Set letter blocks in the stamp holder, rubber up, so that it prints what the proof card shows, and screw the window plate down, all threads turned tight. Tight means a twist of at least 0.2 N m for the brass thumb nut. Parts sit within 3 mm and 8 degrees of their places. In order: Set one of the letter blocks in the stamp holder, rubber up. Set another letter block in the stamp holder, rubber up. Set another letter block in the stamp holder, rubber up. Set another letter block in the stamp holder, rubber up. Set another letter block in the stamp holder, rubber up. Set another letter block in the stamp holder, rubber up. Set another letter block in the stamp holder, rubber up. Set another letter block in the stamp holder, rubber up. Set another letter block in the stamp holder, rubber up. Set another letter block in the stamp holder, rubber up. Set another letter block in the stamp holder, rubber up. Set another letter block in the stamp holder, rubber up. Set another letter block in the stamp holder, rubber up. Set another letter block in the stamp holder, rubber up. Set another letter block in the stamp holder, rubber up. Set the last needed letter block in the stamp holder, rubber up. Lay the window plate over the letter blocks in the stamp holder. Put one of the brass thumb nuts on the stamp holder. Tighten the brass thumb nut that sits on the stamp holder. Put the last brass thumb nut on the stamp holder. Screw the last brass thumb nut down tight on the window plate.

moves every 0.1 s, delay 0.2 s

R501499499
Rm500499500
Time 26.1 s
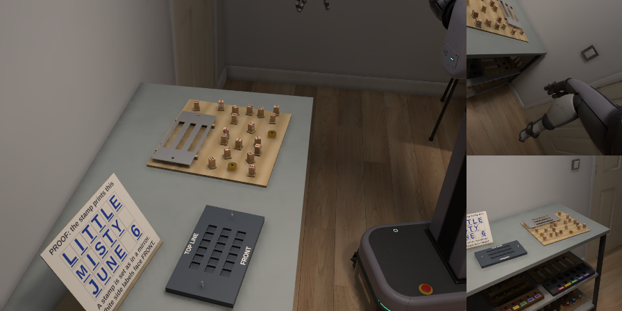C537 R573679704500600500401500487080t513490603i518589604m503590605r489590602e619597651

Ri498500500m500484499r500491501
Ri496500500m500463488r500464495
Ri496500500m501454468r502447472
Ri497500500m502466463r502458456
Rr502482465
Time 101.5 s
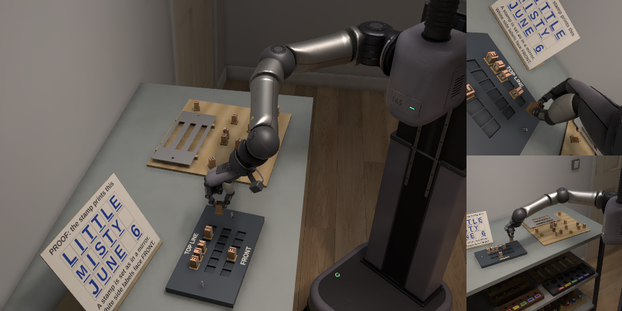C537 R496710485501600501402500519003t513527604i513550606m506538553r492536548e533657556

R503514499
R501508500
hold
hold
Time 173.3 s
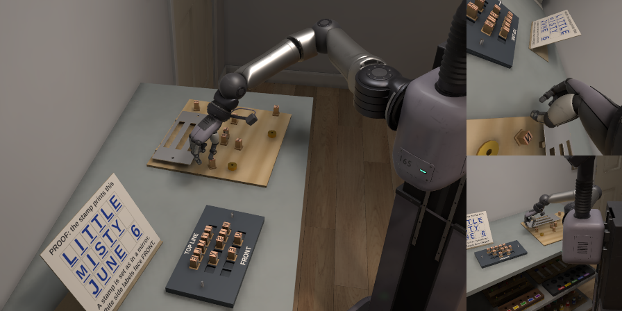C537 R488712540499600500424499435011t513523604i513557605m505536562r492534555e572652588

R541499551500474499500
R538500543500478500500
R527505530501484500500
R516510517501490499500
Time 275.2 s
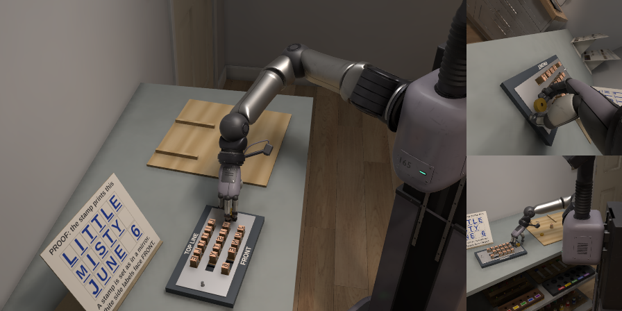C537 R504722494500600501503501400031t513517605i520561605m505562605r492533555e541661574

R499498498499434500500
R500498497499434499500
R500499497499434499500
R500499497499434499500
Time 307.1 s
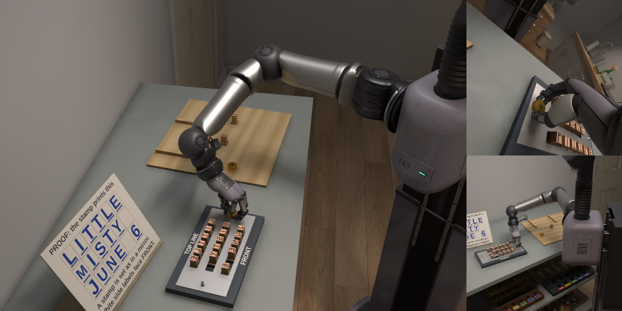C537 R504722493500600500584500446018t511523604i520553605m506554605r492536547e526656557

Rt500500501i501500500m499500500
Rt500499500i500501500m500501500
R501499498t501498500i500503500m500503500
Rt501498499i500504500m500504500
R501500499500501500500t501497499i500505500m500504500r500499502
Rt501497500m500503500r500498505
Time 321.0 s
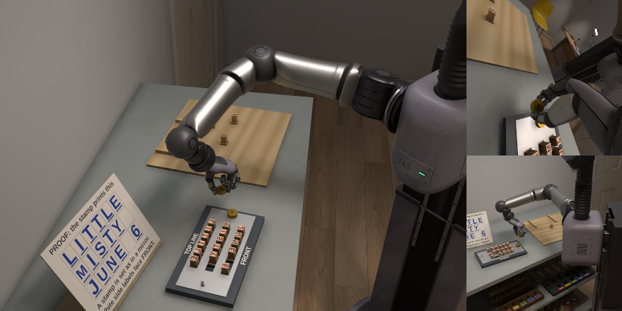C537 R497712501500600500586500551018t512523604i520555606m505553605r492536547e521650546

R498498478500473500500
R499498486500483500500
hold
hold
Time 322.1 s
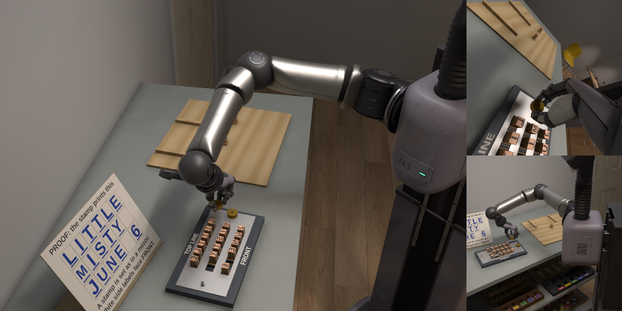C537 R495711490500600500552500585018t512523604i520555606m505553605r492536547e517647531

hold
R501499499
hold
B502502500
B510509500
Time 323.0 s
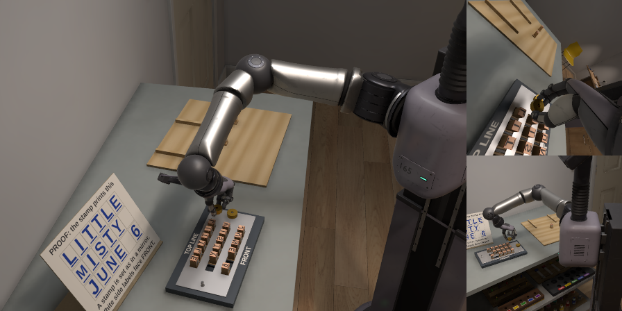C537 R494711480500600500552500585018t512523604i520555606m505553605r492536547e515647520

B543539500
B541537500
B536533500
B529527500
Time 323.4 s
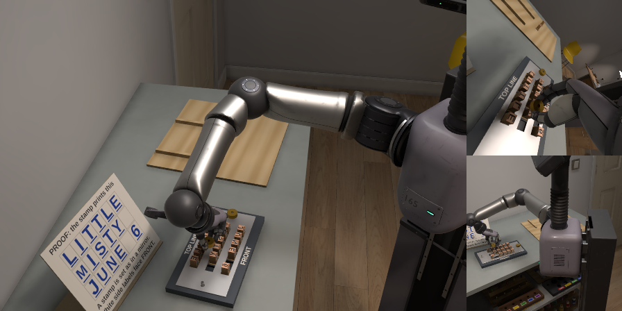C537 R491711457500600500552500585019t512522604i520554605m506553605r492536547e513647501

B521519500
B510509500
hold
hold
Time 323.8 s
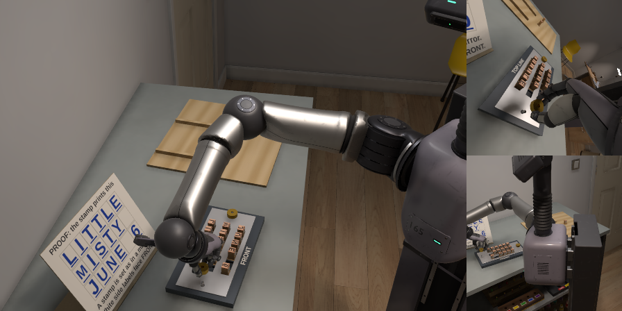C537 R488712440500600501552499585019t512522605i520554605m506553605r492536547e510647482

R500501499 B500500500
R499503493
R499507491
R500510494
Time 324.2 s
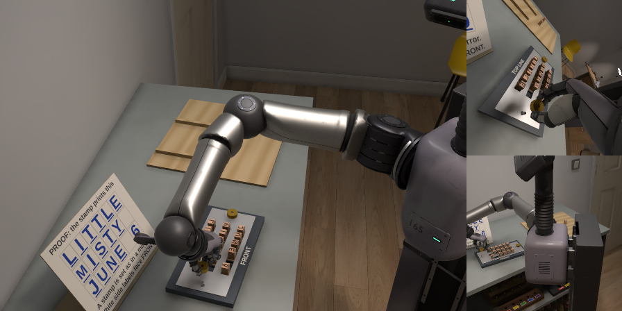C537 R488712442500600500552500585019t512522605i520554605m506553605r492536547e510647482

R501511498
R501510499
R501507500
R501504500
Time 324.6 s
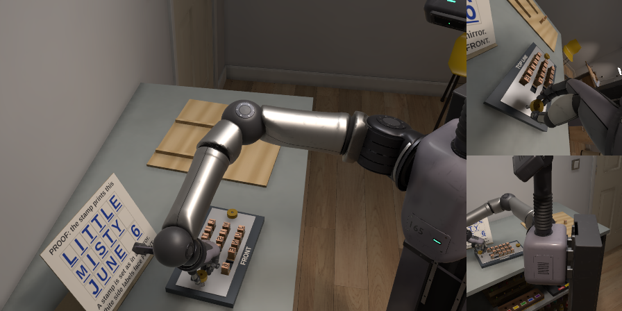C537 R488715439500600500552500585019t512522605i520554605m506553605r492536547e510648479

hold
R501500500
Rt503514496
hold
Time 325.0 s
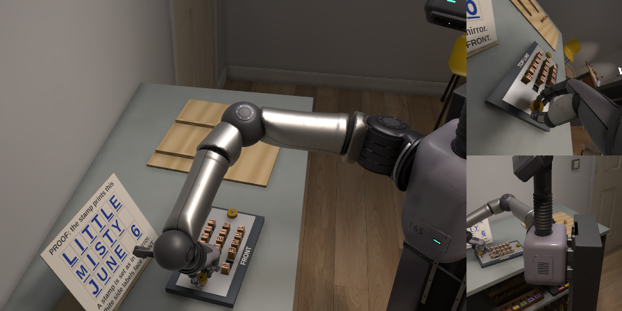C537 R488717439500600500552500585019t512522605i520554605m506553605r492536547e509648479

hold
hold
hold
R501499499
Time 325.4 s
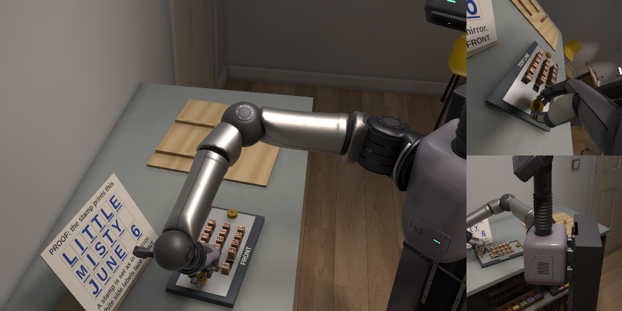C537 R488717439500600500552500585019t513522604i520554605m506553605r492536547e509649479

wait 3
R503500502
R504501503
R504503503
R502505502
R501506500
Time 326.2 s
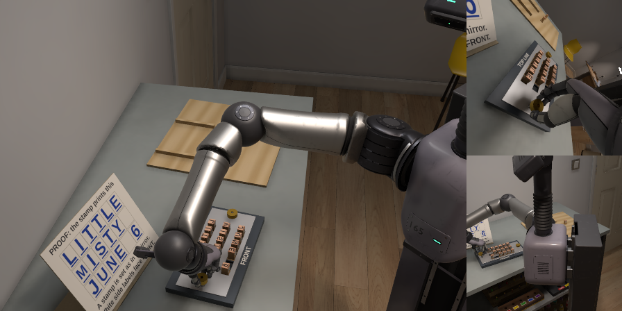C537 R488718440500600500552500585019t513522604i520554605m506553605r492536547e509649479

R501506500
R501505499
hold
R502501500
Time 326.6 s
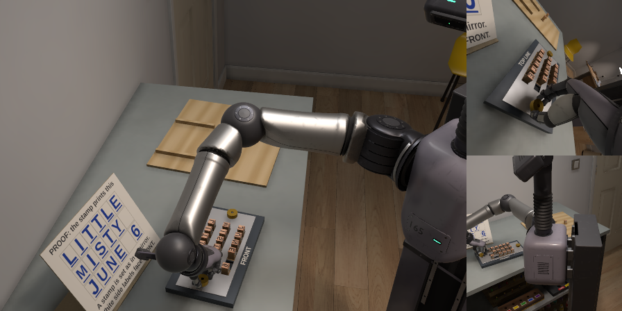C537 R488720440500600500552500585019t513522604i520554605m506553605r492536547e509649479

Rt501513497m499495498
hold
hold
R502499499499504500500
R501499498500509500500
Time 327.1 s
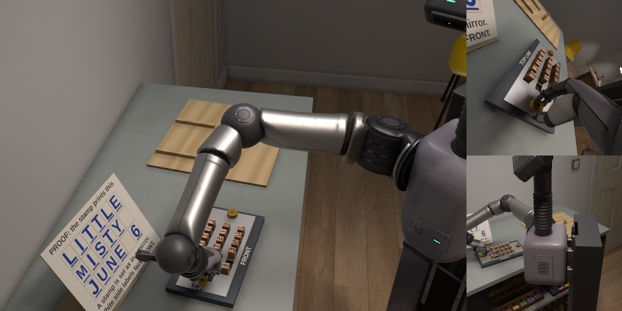C537 R488721440500600500552500585018t514522605i520554605m505552605r492536547e509650479

R501500498500518500500
R500500497500528500500
R499500497500543500500t500513496i498491497m500497498e501509508
R498500497499556500500
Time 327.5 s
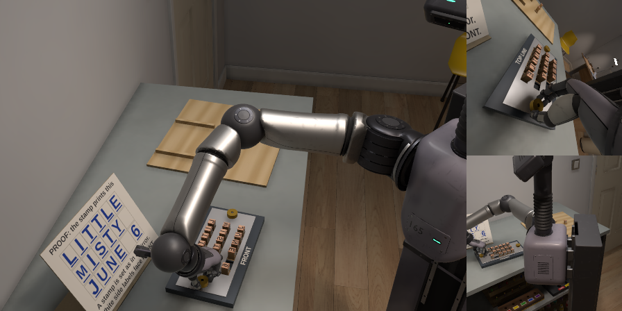C537 R488721440500600500568500574018t513523605i520554605m505552605r492536547e509650479

R498500498500564500500
R498499499500567500500
R498499500500568500500t501511497i498489497
R498499501500568500500
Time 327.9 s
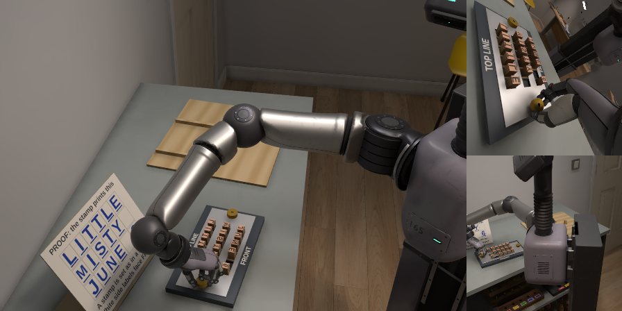C537 R488721440500600500600500509018t512523604i520555605m505553605r492536547e510653486

R499499501500567500500
R499500502500567500500
R500500502499567500500
R500500503499567501500
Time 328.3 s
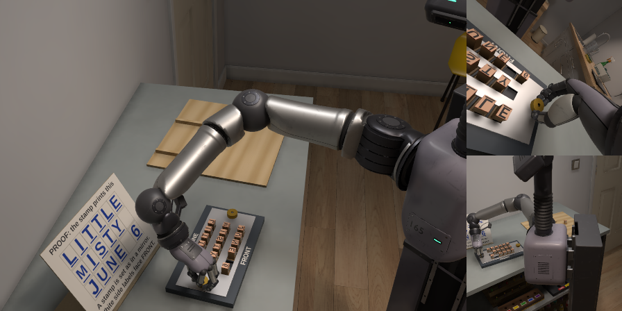C537 R487721440500600501573500432018t512523604i520555605m505553605r492536547e517653503

R501500503500564501500
R502500503500560500500
R502500503499556500500
R502500502499552501500
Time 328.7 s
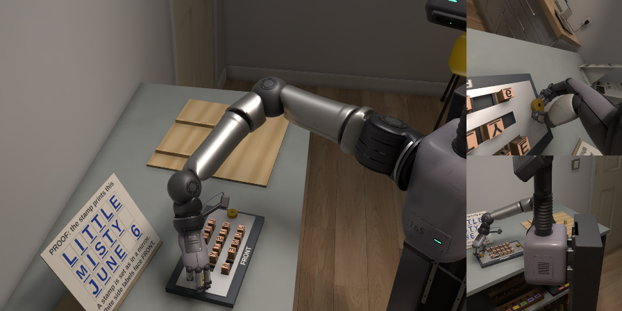C537 R487721441500600501502501400018t511524604i520555605m505554605r492536547e528657519

R503500502500549501500
R504500502500548501500
R504500502500549500500t504510498m500493498
R504500502500551500500
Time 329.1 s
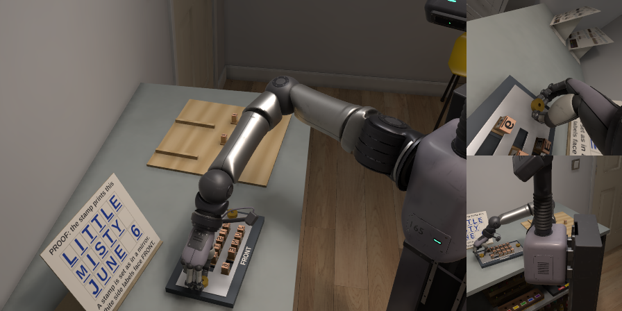C537 R487721441501600500449500414018t511524604i520556605m505555605r492536547e533659524

R504500501501557501500
R504500500501563501500
R505500499501566501500
R505500499501567501500e460489448
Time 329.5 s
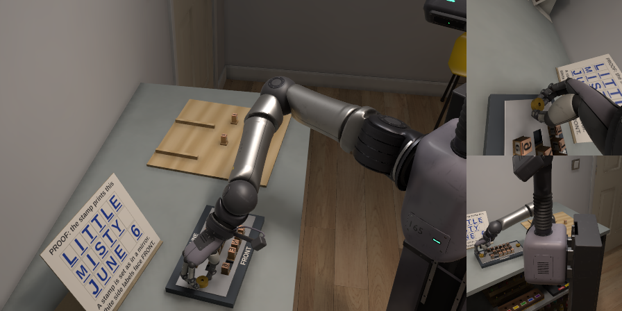C537 R488721441501600499407501463018t512525604i520557606m505555605r492536547e531658522

R505500499501568501500e464493444
R504500498502568500500e470497444
R503499498502567500500e476499447
R502499499502562500500
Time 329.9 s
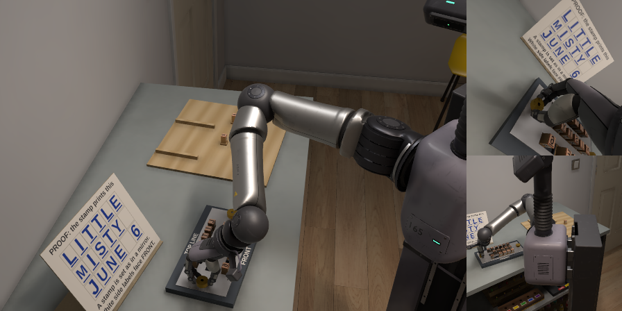C537 R488721441500600498415501553018t513524604i520556606m505553605r492536547e515653501

R502499499501542500500t500510497m500496498
R502499499501520500500
hold
hold
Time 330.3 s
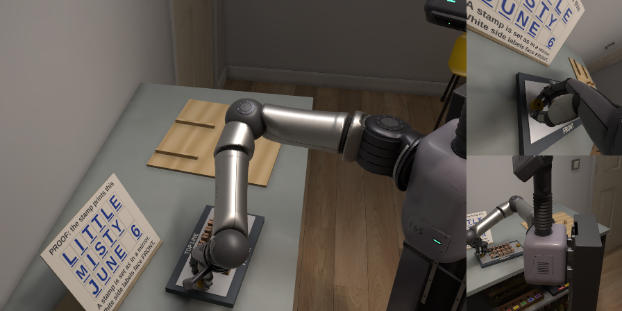C537 R488721441500600499457501590018t513523605i520555605m505553605r492536547e511654490

Rm500497499
R500500500t501505499i499495499m500498500
R499500501501497500500t500499500i500501500m500500499
R499500501501494500500t500498500i500502500m500501500
R499500500500487500500t500498500i500503500m500503500
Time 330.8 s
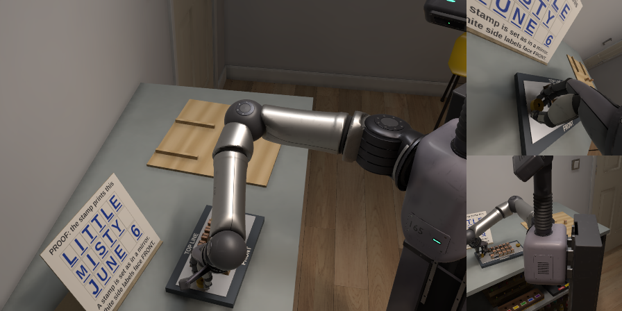C537 R488721441500600499458501591019t512522605i520555606m505553605r492536547e511654489

R500500499500469500500t500497500i500504500m500504500
R502500498500449500500t500496500i500505500m500507500r500499502
R504499499500436500500r500498505
R504499500500431501500r500498506
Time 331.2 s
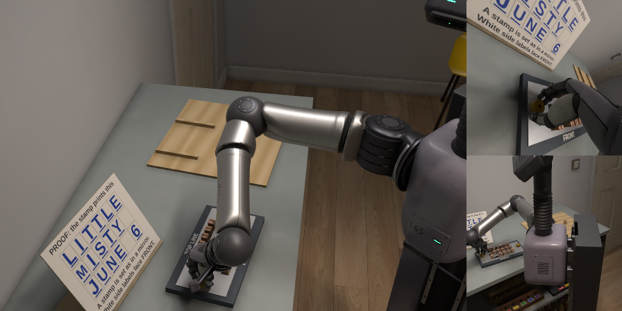C537 R488722441500600500437500578026t512519605i520559606m505557605r492536547e512653492

R503499500500430501500t501500500r500499505
R503499501500431501500r500500504
R502499501500433501500
R501499501500436501500
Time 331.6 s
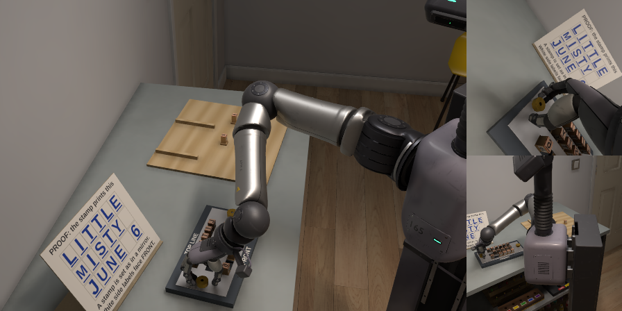C537 R489722441501600500400501494032t513517605i520562606m505561605r492534554e524655514

R500499501500441500500
R500499501499447500500i500499500
R499498501499450501500m501500501
R499498500499451501500i499498500
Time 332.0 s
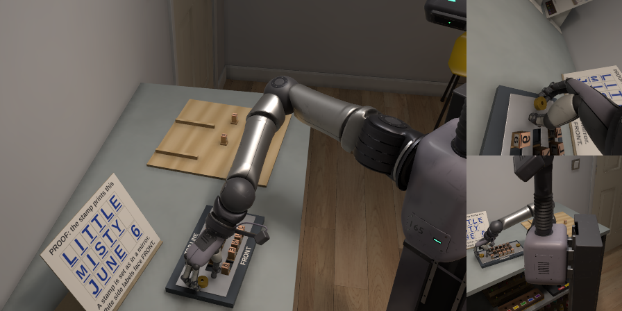C537 R489722442501600501425501433033t513517605i520563606m505562605r492534555e533659524

R499499500499451501500m501498500
R499499500499451500500
R500499500500446500500i500498499
R500499500500439500500
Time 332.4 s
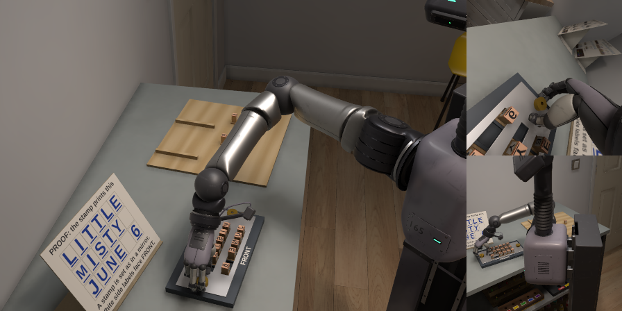C537 R488722442500600500476500403033t513517605i520562606m506563606r492534555e533659524

R500498499499433500500
R500498499499431500500m500497499
R500498498499430500500
R500498498499430500500i500500501m500497499e472502447
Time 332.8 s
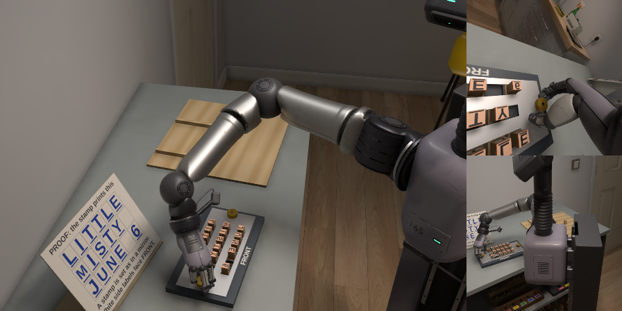C537 R488722442500600501558501419032t513517605i520561605m506563606r492534555e520653509

R500499498500430500500m500497499
R500500498500430500500i500501500
R500499498500430500500
R501498498501430500500
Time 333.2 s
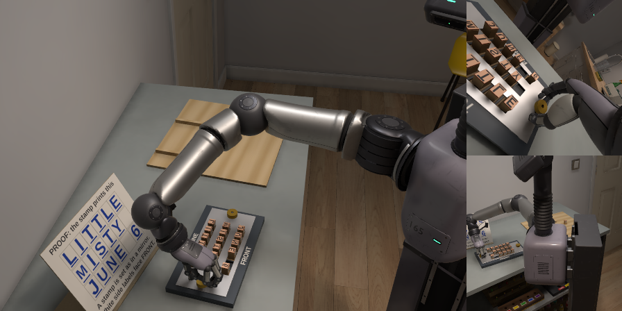C537 R487722442499600500598501481031t513517605i520561606m506561605r492534555e513653495

R502498499501430500500m500501500
R504498500501432500500m500502501e498493485
R504499500500450500500
R503499500500473500500
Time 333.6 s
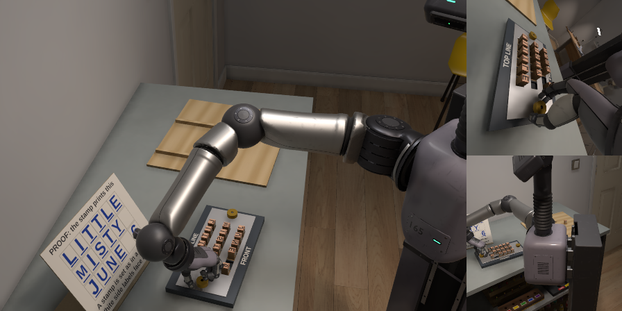C537 R487721441500600500578500563031t513517605i520562605m506560605r492534555e510651481

hold
hold
hold
R501499498500501500500t500505500i500496500m500495500
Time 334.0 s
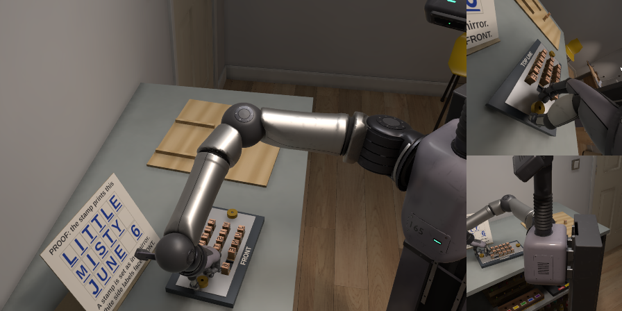C537 R488721442500600500552500586032t513517605i520562605m506561605r492534555e509650480

R501500497500503500500
R501500497500505500500t500505500i500496500m500494500
R501500498500508500500t500499500i500496500m500495500
R501499499500515500500i500496500
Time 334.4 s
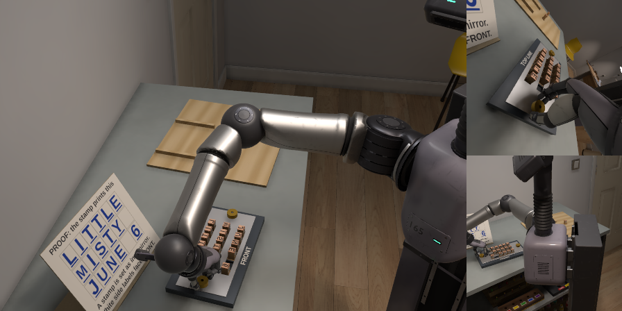C537 R488721441500600500553500585025t513520605i520558605m506557605r492534555e509650479

R500499499500524500500t499502499i500501500m500499499
R499499499500540500500t500507498i500499499m500497498r500500499
R499500498500554500500t500510498i500498499m499496498r500500497e502508514
R499499499500563500500t501506499
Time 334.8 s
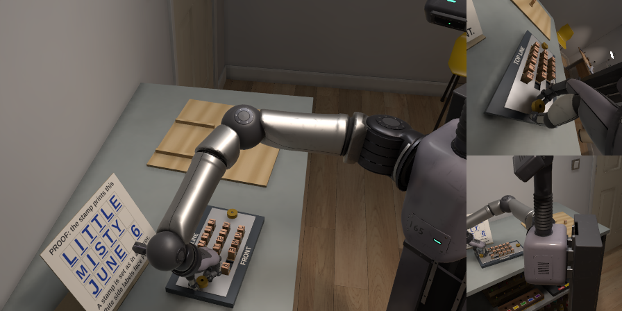C537 R488722441500600500571500571023t513521604i520556605m506556606r492534555e509650479

R499499500500567500500t501506499m499494498r500500498
R500499501500568500500t501506499i499496500m500493498r500500498
R500499501500568500500t501508498i499495499m500492497r500500498
R501499502500568500500t502509498i499494499r500500498
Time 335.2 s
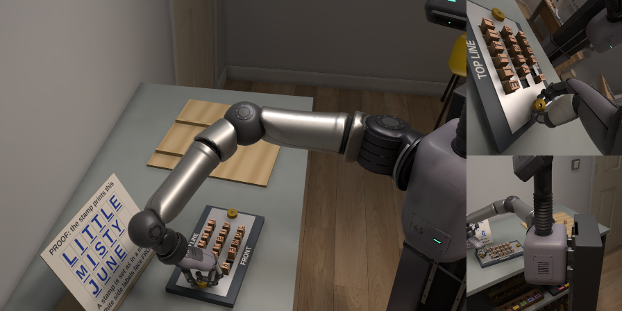C537 R487722440500600500600500501020t512524604i520557605m505556605r492534552e510653486

R501499502500568500500t502510497i499494498m500491497r500500498
R501499502499568500500t502511497i499493498r500500498
R502500502499567501500r500501498
R502500501499564501500
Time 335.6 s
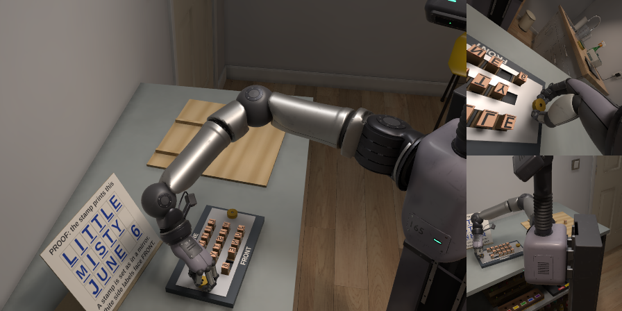C537 R487722441500600501567501426019t512524604i520556605m505556605r492534550e516653503

R502499501499560500500m500490496r500501499
R502499501499555500500
R503499500499552500500
R503499500500549501500r500501499
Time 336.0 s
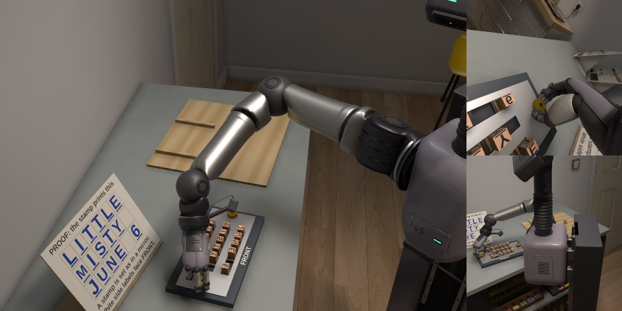C537 R488722441501600500487500401018t513525604i521556605m505556606r492535548e530658522

R504499500500549501500
R503499500500549501500
R503499500500552501500
R503499499501557501500
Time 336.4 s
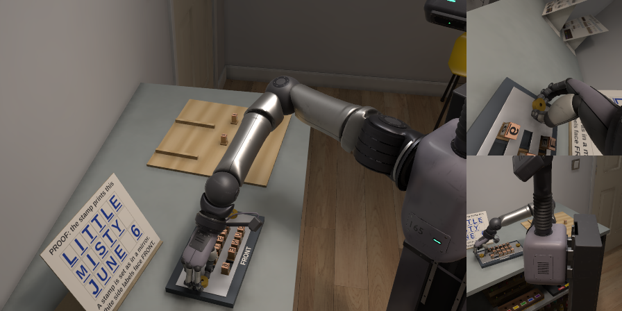C537 R488722441501600500432501426018t513525604i521556605m505556606r492536547e534659525

R503499499501563501500
R503499498501566501500
R503499498501568502500
R502499498501568501500e464494442
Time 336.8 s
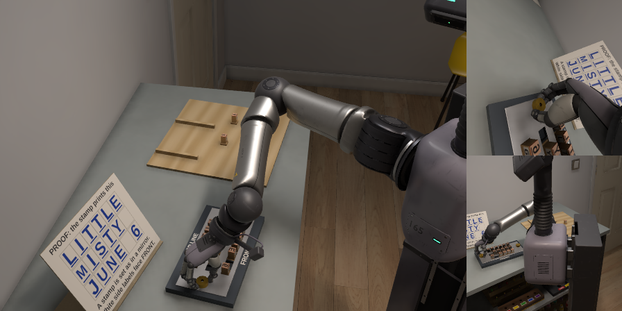C537 R488722441502600499400502492018t513525604i521556605m506556605r492536547e524655515

R501499498501568501500
R500499499501568500500
R500499500501562500500
R500498500501542501500i498494498m500493497
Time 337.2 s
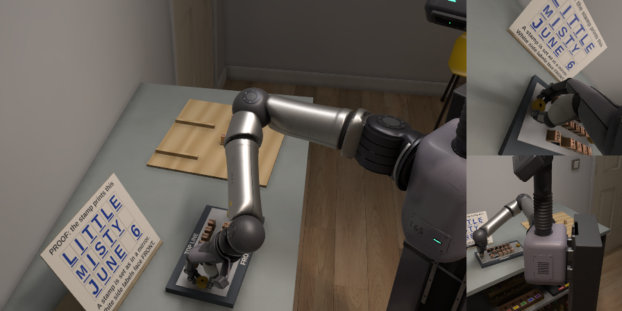C537 R488722441501600499421501562018t513524604i520555605m506555605r492536547e515653500

R500498500501520501500
hold
R501499500
hold
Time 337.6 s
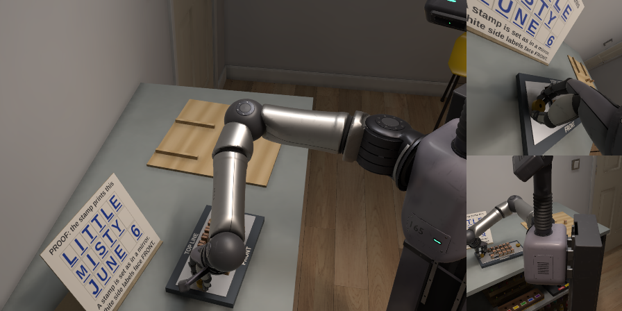C537 R488722441500600499458500591019t512523604i519554604m506554605r492536547e511653489

Rt502509498i500497499m499495498
R501498500500499500500t501503500i500499500m500499500
R501498499500497500500t500499500i500501500m500501500
R501499499500494500500t500498500i500502500m501502500
R501499498500486500500t500497500i500503500m500503500e502502508
R502499498500467500500t500496500i500504500m500504500
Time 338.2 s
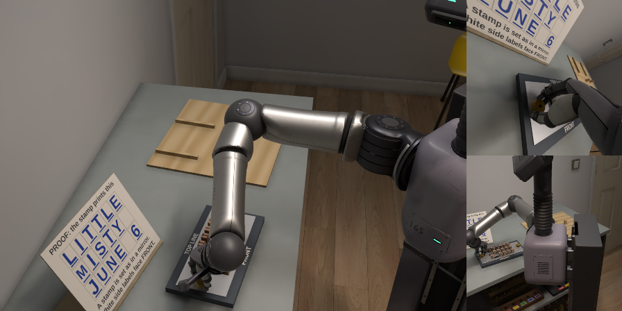C537 R488722441500600500457500590021t512522604i520555605m505555605r492536547e511653489

R502499498500448500500i500502500
R503499499500436500500m500503500r500500501
R504499500500432500500i500501500r500499504
R504499501500430501500r500499504
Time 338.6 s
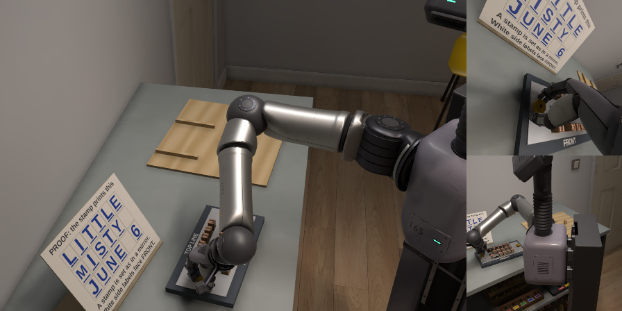C537 R488722440500600499429501570029t512518604i520559605m506559605r492536547e513653495

R503499501500430501500t501500500i500502501r500499505
R502499501500433501500r500499504
R501499501500437501500i500501500r500499504
R500499501499442501500
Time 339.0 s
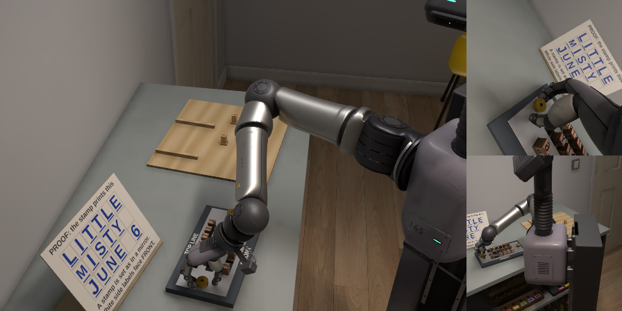C537 R489722440501600500402501481031t512517604i520561605m506561605r492535552e527657519

R500499501499447501500
R499499501499450501500
R499499500500451501500
R499499500500451501500m499499499
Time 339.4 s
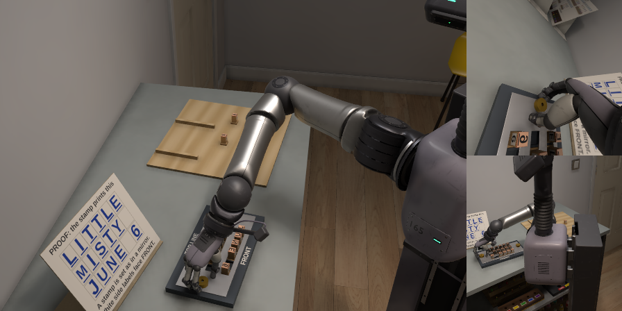C537 R489722441501600500438501422032t513517604i520561605m506562606r492534555e534660525

R499499499499450500500
R499499499499445500500
R499498499499439500500
R499498498499434500500m501500500
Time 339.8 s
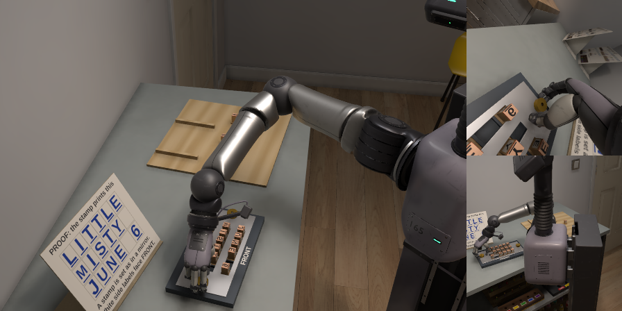C537 R488722442500600501485501401032t513517604i520561605m505562605r492534555e531658522

R499498498499431500500e465492451
R500498497499429500500m501500501
R500499497499429500500
R500498497500430500500
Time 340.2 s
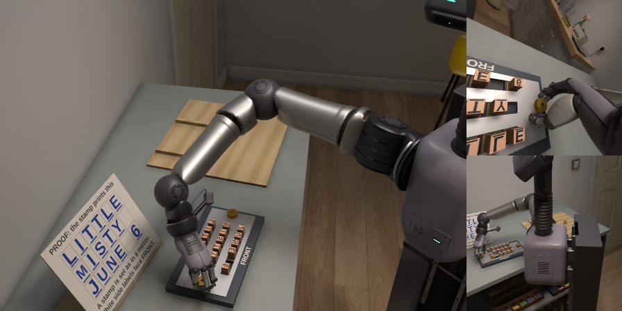C537 R487722442500600500568501427032t513517604i520561605m505562605r492534555e517654504

R500499498501430500500e484498450
R501499498501430500500
R501499498500430500500
R502499499500430500500
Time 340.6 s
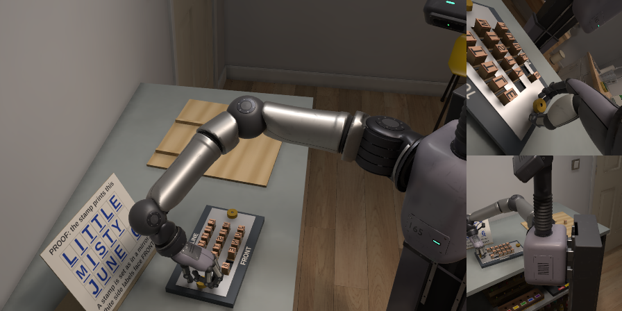C537 R487722441500600500600500505032t513517604i520561605m506562606r492534555e510652485

R503498500500433500500e499493488
R504499501501452500500
hold
R501499500500493501500
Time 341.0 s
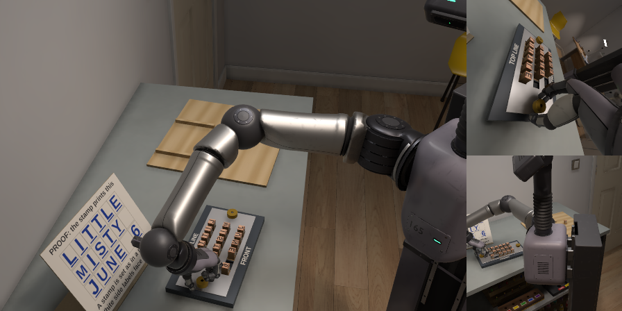C537 R487722441500600500562500578032t513517604i520561605m506562606r492534555e509650479

hold
R501499500500500500500
hold
hold
